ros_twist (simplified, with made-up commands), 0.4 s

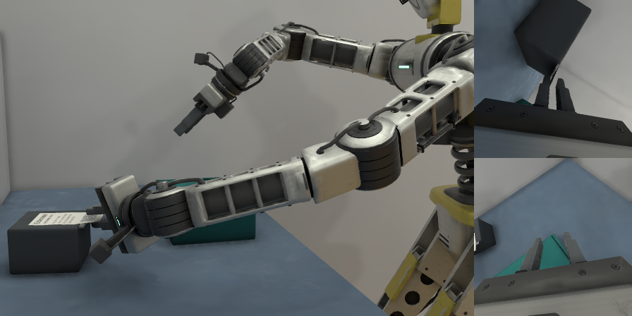R 574 -60 195, 70 -12 -70, -17 -99 0, 40. L 681 275 84, 68 -70 -22, 34 4 94, 13. Base. Camera 431 1190 329, 2 -99 -16, -100 -2 0

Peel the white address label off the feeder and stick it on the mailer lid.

right_twist: {linear: {x: 0.000, y: 0.000, z: 0.000}, angular: {x: 0.00, y: 0.00, z: 0.00}}
right_gripper: {position: 0.040}
left_twist: {linear: {x: 0.001, y: -0.001, z: 0.001}, angular: {x: 0.00, y: 0.00, z: 0.00}}
left_gripper: {position: 0.000}
cmd_vel: {linear: {x: 0.000, y: 0.000}, angular: {z: 0.000}}
